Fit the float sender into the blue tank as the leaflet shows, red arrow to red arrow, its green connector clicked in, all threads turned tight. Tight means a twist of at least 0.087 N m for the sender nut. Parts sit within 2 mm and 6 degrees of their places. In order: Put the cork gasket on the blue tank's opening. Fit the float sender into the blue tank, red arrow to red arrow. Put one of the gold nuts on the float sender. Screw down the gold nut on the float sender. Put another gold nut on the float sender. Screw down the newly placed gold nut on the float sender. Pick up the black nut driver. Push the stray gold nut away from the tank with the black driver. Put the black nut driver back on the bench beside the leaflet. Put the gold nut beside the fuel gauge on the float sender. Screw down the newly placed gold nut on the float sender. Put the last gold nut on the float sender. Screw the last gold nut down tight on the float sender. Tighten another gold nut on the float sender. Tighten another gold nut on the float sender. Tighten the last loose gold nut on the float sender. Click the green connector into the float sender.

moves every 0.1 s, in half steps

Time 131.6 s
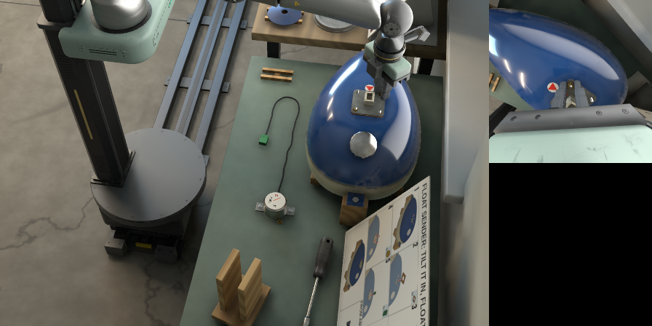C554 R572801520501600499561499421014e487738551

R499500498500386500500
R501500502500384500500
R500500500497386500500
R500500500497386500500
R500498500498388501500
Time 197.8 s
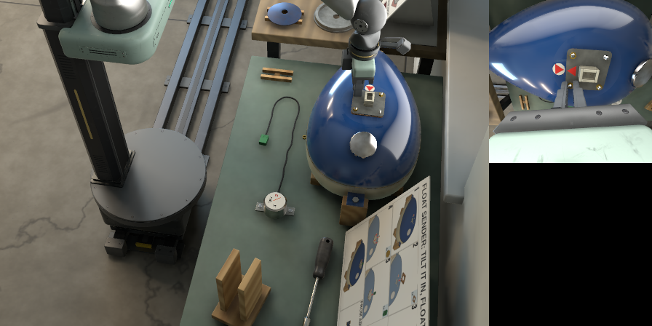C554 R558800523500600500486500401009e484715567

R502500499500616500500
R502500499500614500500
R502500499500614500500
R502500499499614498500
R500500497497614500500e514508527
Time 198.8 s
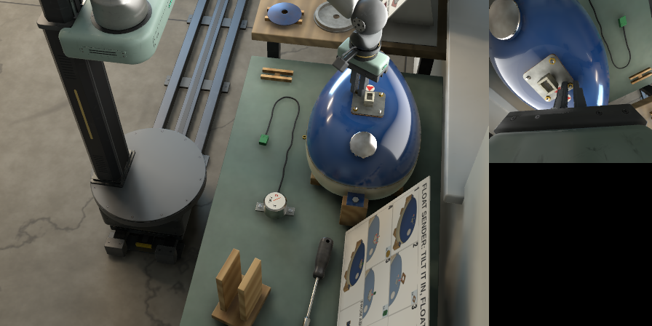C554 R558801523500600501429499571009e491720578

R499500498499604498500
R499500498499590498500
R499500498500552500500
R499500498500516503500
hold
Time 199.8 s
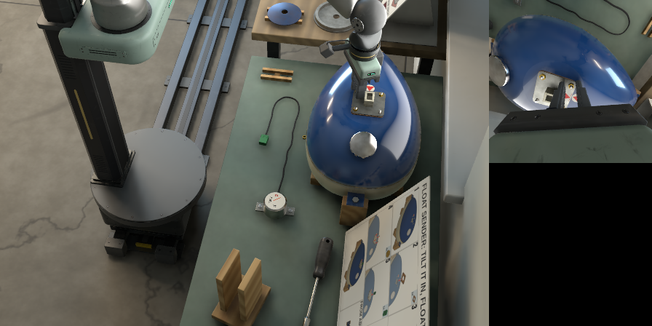C554 R558801522500600500475500597019e492721580

R501494502
R501486502
R500476500
R497468500
R487464503498494501500
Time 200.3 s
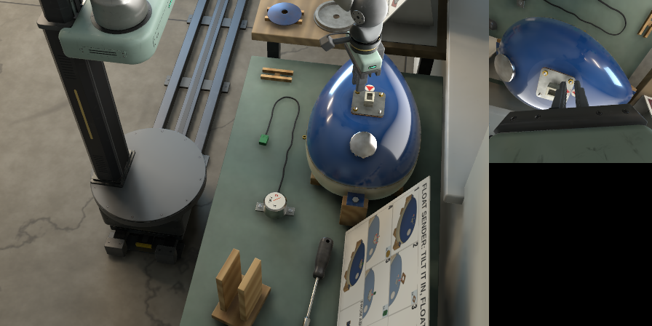C554 R558794522500600500474500597014e491719580

R475464510498486504500
R460472514498472507500e485462530
R446488515496456508512e481458538
R435508518492440512500e477452541
R430522517488428514500e475452543
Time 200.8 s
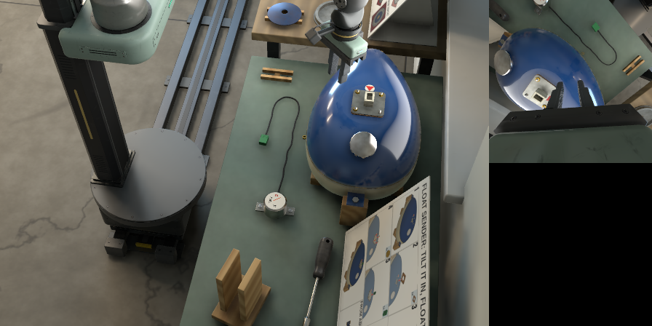C554 R544791526494600493438501578026e486707589

R437534517487420513500e475460540
R446542512484416512500e475466535
R455546508483416511500
R462548507481414508500
R468550508480414503500
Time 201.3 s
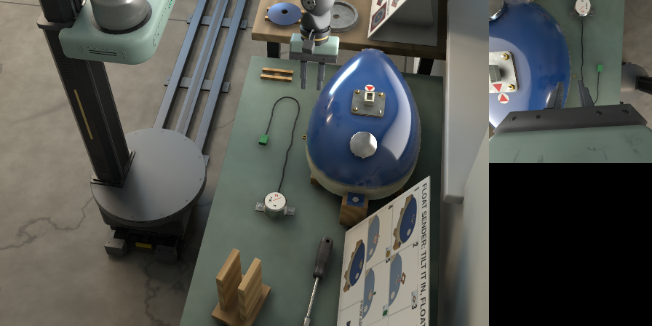C554 R530804529499596472400501508026e478697597

R472550507480416501500
R477552506482416496500
R479556506482414494500
R482560506483414491500
R488566507484416487500
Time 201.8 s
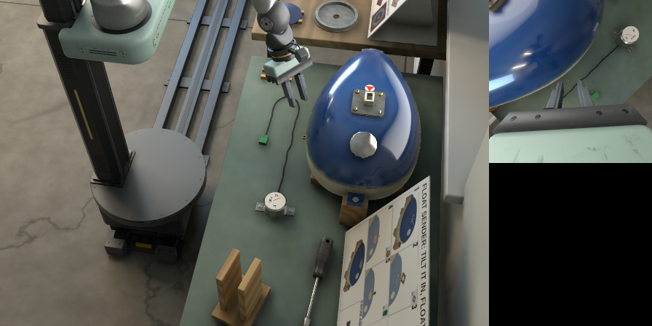C554 R524820531531589467427500432026e471691586

R497572505488422484500
R501578504492430486500e497548377
R508574504496444488500
R511566501497458490500
R510548497498476494500
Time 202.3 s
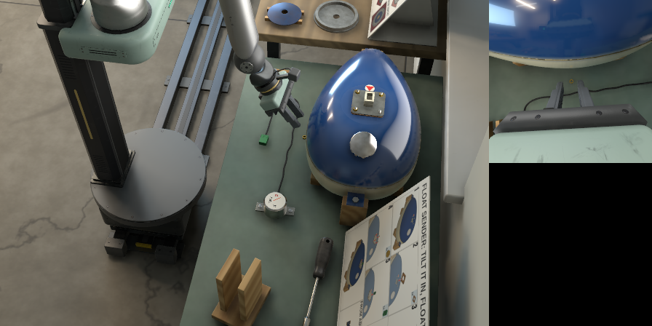C554 R525839532554583485473500404026e471703557

R508532497500490497500
R505514496
R500504497500500500500
hold
R500500500
R502502499
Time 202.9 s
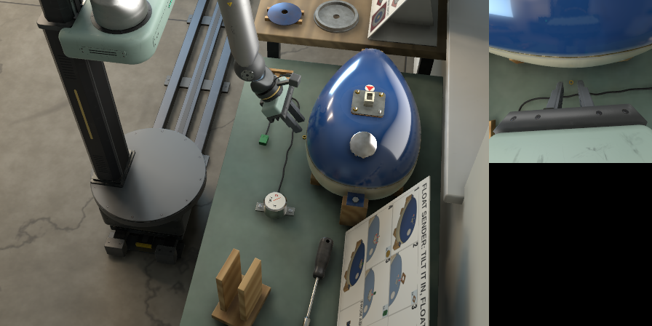C554 R526842532555582486476500403026e472707554

R503508498500504500500
R506516498500508500500
R512526498500512500500
R515534496500516500500
R513534494500514500500
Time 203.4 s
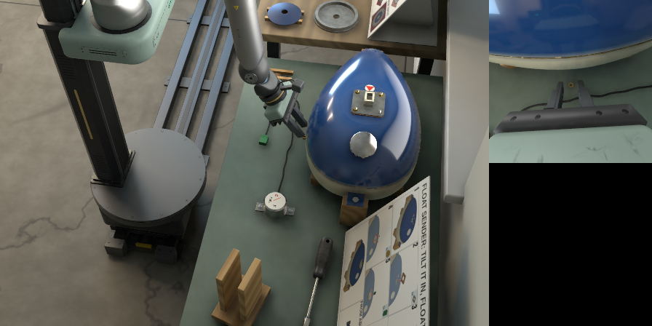C554 R528848531554582482467500406026e478712557

R512530496500510500500
R508520497
R504510499
hold
hold
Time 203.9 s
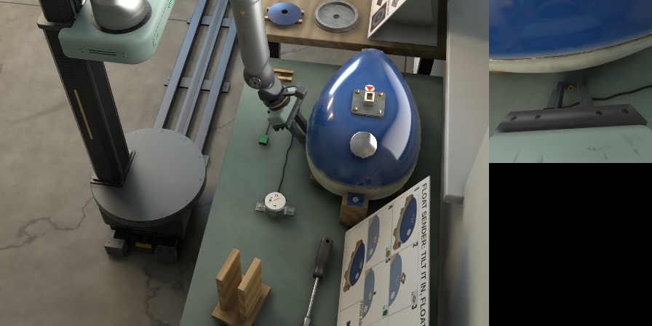C554 R530852531553582479463500407026e481716558

R500504500500500500480
hold
hold
hold
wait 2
R498496504
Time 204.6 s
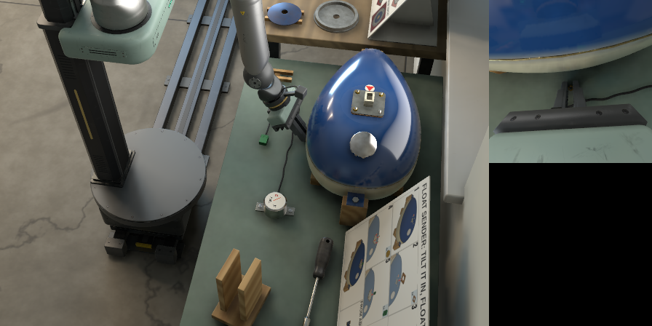C554 R530852531553582479463500407009e481716558

R494486505
R485464507500498500500
R476444509500496500500
R475420510500494500500
R481400508500490500500
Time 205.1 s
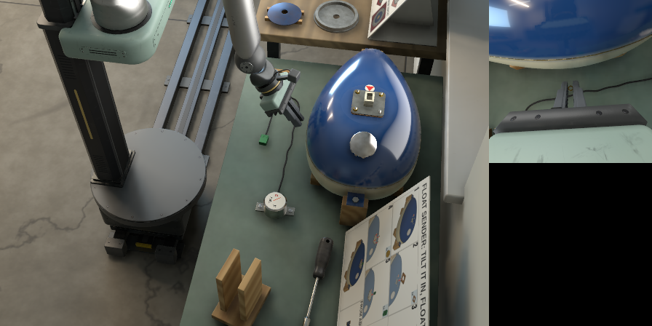C554 R525837533554582481466500406009e474705560

R493390498500488500500
R510390490500486500500
R525400480501484502500
R536412474501484502500
R545420470500484500500
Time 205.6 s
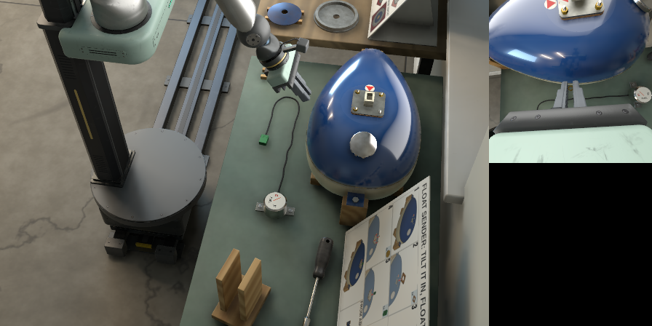C554 R531809528555583488480500402009e449688554

R557422465499484498500
R566426458500484497500
R578432454502484499500
R588442450502484499500
R595460450502486499500
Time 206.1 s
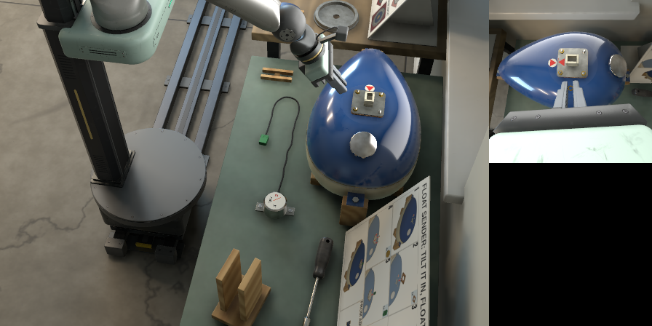C554 R551790516557582497495500400009e437700531

R594482451502488499500
R585498459500492500500
R568508467499496498500
R547512478499498498500
R527512489
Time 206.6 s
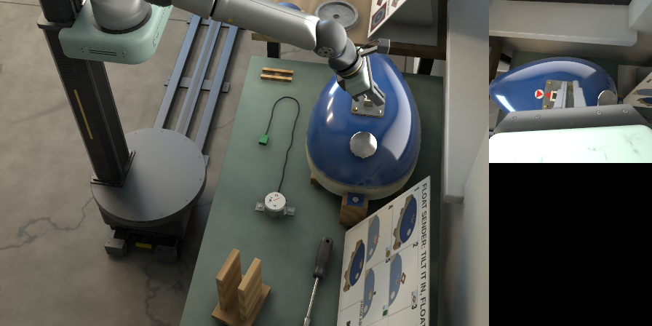C554 R570791506557582501501500400009e451719525

R512506496
hold
hold
hold
R500506500
R500514500
